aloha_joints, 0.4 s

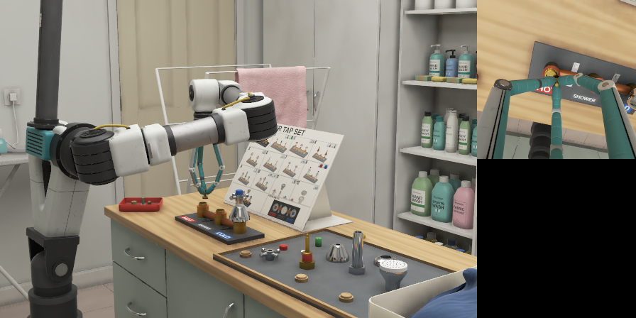R joints 107 22 -89 93 -80 96 0, 493 25 975, 0 -1 -100, -31 -95 1, 3, tips 0 -8 199, 7 4 199, -7 4 199. Torso joints 273. Base. Camera -575 -1607 1430, 58 79 -18, 81 -59 -1
[1.867, 0.388, -1.546, 1.632, -1.389, 1.667, -0.006, 0.02, 0.000, -0.008, 0.199, 0.007, 0.004, 0.199, -0.007, 0.004, 0.199, 0.273, 0.000, 0.000, 0.000]

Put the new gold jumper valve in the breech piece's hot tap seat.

[1.869, 0.373, -1.560, 1.635, -1.388, 1.640, 0.012, 0.00, 0.000, -0.002, 0.197, -0.001, -0.001, 0.196, 0.001, 0.000, 0.196, 0.273, 0.000, 0.000, 0.000]
